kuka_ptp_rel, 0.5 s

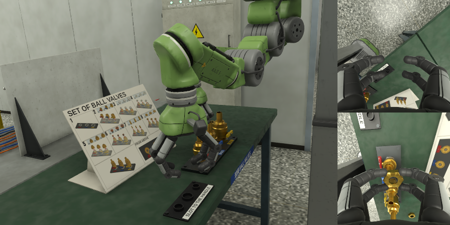R joints -60 -2 59 42 137 123 -161, 316 204 146, 0 0 -100, 100 -3 0, 21, tips 19 -19 130, 18 18 130, -18 18 130, -18 -19 131. L joints 83 -4 63 54 120 148 -96, 133 641 221, 0 -1 -100, 67 74 0, 37, tips 19 27 130, 18 -26 131, -18 -26 130, -18 26 131. Torso joints 847. Base. Camera -140 1168 532, 48 -83 -29, -87 -48 -8

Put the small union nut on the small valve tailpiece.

R: PTP_REL {A1 -1.23, A2 -1.87, A3 0.47, A4 0.84, A5 0.55, A6 -1.05, A7 -3.03}
R: GRIP(6.4)
L: PTP_REL {A1 0.07, A2 -0.10, A3 0.10, A4 0.04, A5 0.00, A6 0.04, A7 -0.09}
